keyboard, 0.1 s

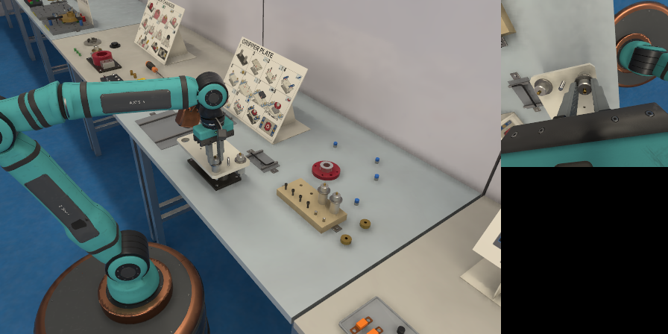R -111 717 1015, 0 100 0, -82 0 -57, 23. Base. Camera 1700, 0 59 80, 100 1 0

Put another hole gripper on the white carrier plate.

> f2 x9
